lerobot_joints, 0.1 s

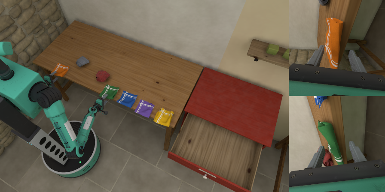R joints -30 29 -13 110 -51 -19 164, 431 -303 809, 92 5 -38, -38 -3 -93, 62. L joints 14 51 -82 108 -57 -71 27, 432 270 807, 95 9 -31, -30 -5 -95, 62. Torso joints 766. Base. Camera -219 -1088 2385, 45 27 -85, 47 -88 -4
{"right_j1.pos": -29.8, "right_j2.pos": 28.7, "right_j3.pos": -13.4, "right_j4.pos": 110.4, "right_j5.pos": -50.7, "right_j6.pos": -18.8, "right_j7.pos": 164.2, "right_grip.pos": 56, "left_j1.pos": 13.9, "left_j2.pos": 51.4, "left_j3.pos": -82.3, "left_j4.pos": 108.5, "left_j5.pos": -56.6, "left_j6.pos": -71.5, "left_j7.pos": 26.9, "left_grip.pos": 57, "t1.pos": 765.5, "forward.pos": 0.0, "left.pos": 0.0, "turn_left.pos": 0.0}

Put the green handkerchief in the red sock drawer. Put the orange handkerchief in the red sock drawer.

{"right_j1.pos": -27.8, "right_j2.pos": 28.1, "right_j3.pos": -13.3, "right_j4.pos": 109.9, "right_j5.pos": -45.1, "right_j6.pos": -19.0, "right_j7.pos": 158.6, "right_grip.pos": 60, "left_j1.pos": 15.2, "left_j2.pos": 51.2, "left_j3.pos": -81.7, "left_j4.pos": 107.9, "left_j5.pos": -55.3, "left_j6.pos": -70.3, "left_j7.pos": 26.4, "left_grip.pos": 60, "t1.pos": 765.1, "forward.pos": 0.0, "left.pos": 0.0, "turn_left.pos": 0.0}
